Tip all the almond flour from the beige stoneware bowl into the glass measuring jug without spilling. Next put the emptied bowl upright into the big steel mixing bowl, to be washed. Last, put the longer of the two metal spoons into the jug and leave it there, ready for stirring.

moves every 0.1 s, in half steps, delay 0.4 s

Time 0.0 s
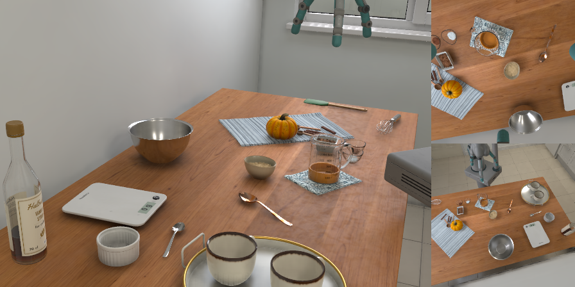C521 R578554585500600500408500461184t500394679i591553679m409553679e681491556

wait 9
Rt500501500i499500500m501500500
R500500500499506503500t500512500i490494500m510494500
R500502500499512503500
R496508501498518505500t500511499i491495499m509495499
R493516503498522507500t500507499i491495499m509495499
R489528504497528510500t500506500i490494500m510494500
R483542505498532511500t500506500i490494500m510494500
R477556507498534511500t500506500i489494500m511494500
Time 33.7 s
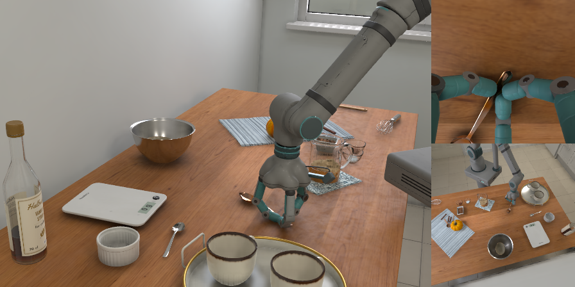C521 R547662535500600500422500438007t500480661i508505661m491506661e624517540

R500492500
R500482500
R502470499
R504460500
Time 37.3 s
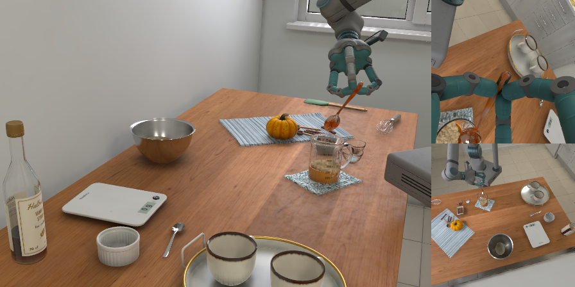C521 R594591581492550414403477496006t500481661i508505660m491505661e658498574

R490568513
R492564512
R491554510
R493544509
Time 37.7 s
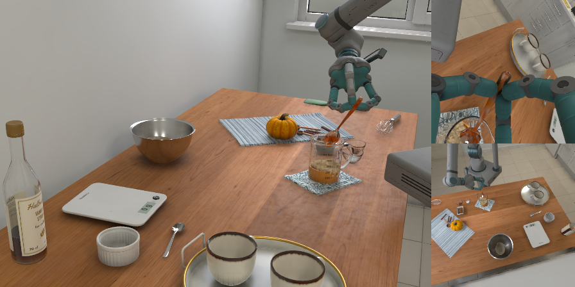C521 R596603584491545411403476498006t500481661i508505660m491505661e651502582

R495534508
R498526505
R499514503
R500504500
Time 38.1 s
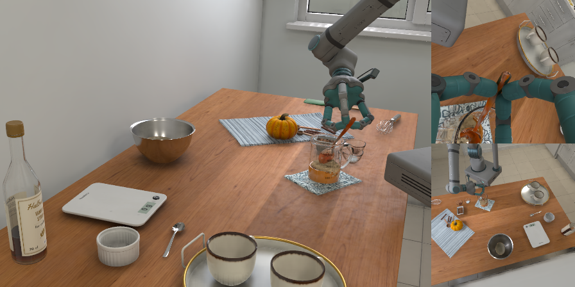C521 R594617587491545411403476498006t500481661i508505660m491505661e644509590

hold
hold
hold
hold
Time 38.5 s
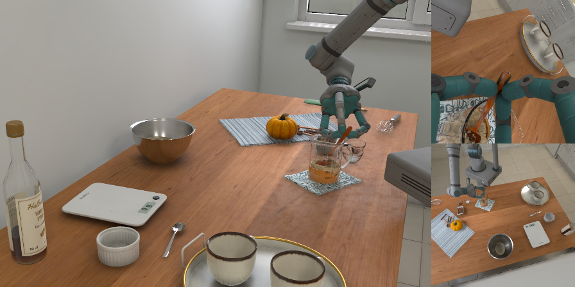C521 R593623588491545411403476498006t500481661i508505660m491505661e641512593

hold
hold
hold
R501498502
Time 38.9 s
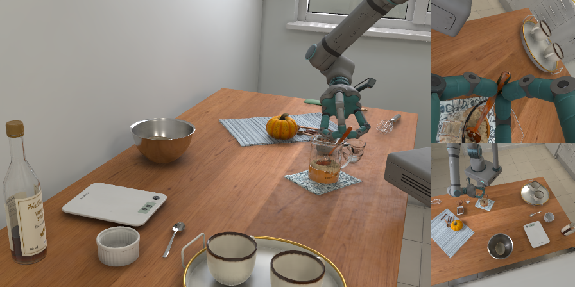C521 R593623588491546411403476498006t500481661i508505660m491505661e641512592

R499496503t500502498i499500498m501499498
R499494503t500499499i505503499m495503499
R501490504t500497500i510506500m490506500
R502482510t500496500i512506501m489506501
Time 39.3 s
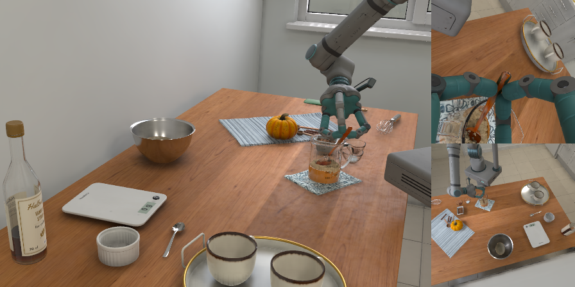C521 R593623588491546411403476498006t500481661i508505660m491505661e641512592

R501472514m493504501
R502460521i504502501
R503452529
R504440537
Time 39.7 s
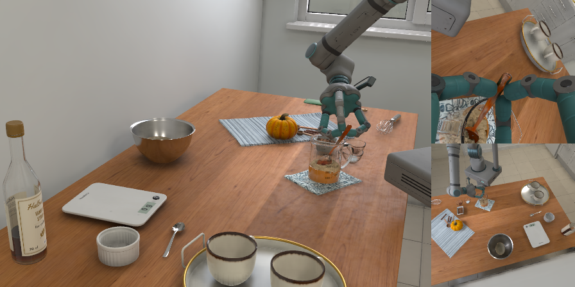C521 R593622588491546411403476498013t500480660i512507659m488508660e642512592

R505432541
R505434541
R504442537
R503456529
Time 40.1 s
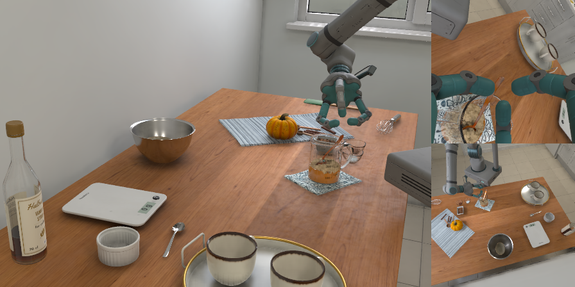C521 R593614593491546412403476498026t500477660i520511661m481511661e645509591

R503470518
R501484508
hold
R500500500
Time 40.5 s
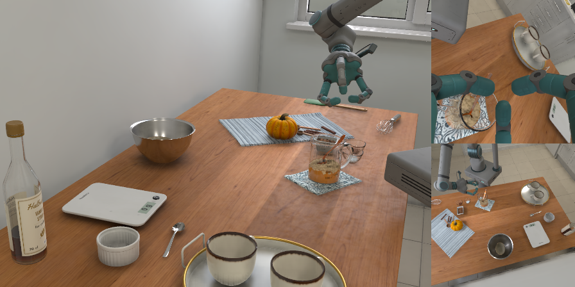C521 R594600602490546412403476498026t500477660i520511661m481511661e648506591

hold
hold
hold
hold
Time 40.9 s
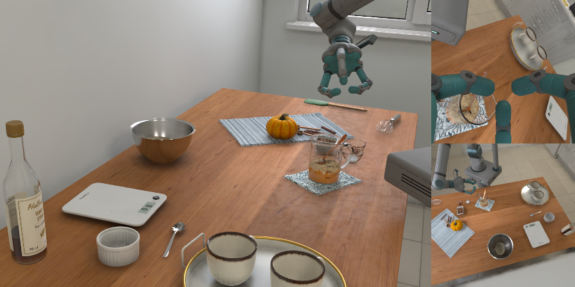C521 R594596604491546412403476498026t500477660i520511661m481511661e649506591

hold
hold
hold
hold
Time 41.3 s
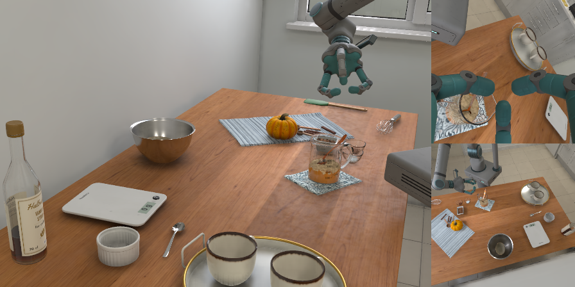C521 R594596604491546412403476498026t500477660i520511661m481511661e649506591

hold
hold
hold
hold
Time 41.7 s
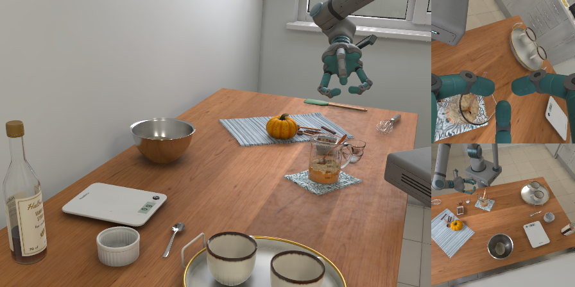C521 R594596604491546411403476498026t500477660i520511661m481511661e649506591

hold
hold
hold
hold
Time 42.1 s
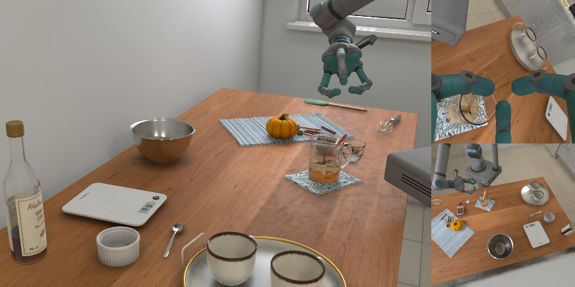C521 R594596604491546411403476498026t500477660i520511661m481511661e649506591

hold
hold
hold
hold
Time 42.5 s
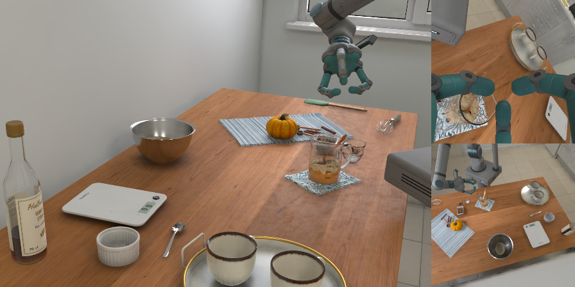C521 R594596604491546411403476498026t500477660i520511661m481511661e649506591

hold
hold
hold
hold
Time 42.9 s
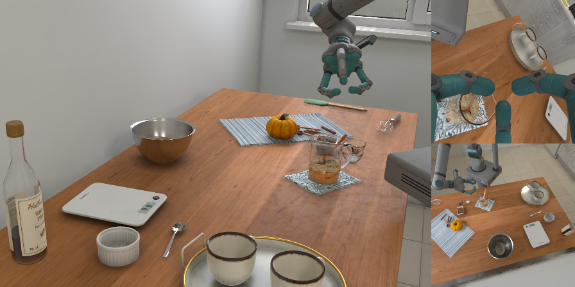C521 R594596604491546411403476498026t500477660i520511661m481511661e649506591

hold
hold
hold
hold
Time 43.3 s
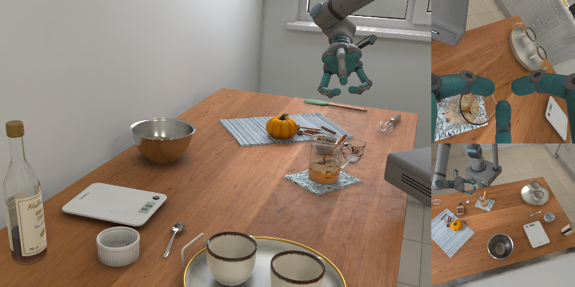C521 R594596604491546412403476498026t500477660i520511661m481511661e649506591

hold
hold
hold
hold
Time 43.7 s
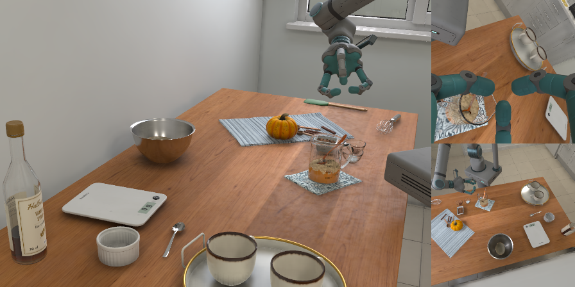C521 R594596604491546411403476498026t500477660i520511661m481511661e649506591

hold
hold
hold
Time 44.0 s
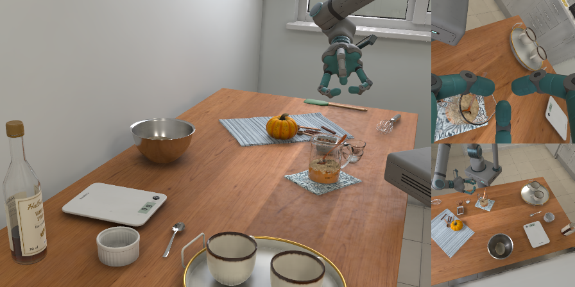C521 R594596604491546411403476498026t500477660i520511661m481511661e649506591

hold
hold
hold
hold
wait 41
done
